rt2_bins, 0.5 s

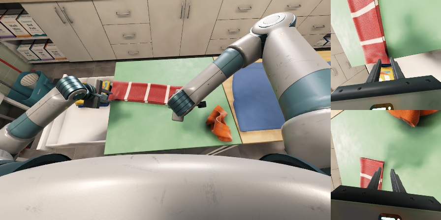R 436 -67 864, 42 -6 -90, -89 13 -43, 34. L 501 313 864, 44 -6 -90, -89 13 -44, 34. Base. Head 0 63. Camera 118 2 1467, 45 0 -89, 0 -100 0

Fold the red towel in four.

0 125 129 152 134 164 129 188 123 129 149 133 161 129 187 128 128 128 128 128
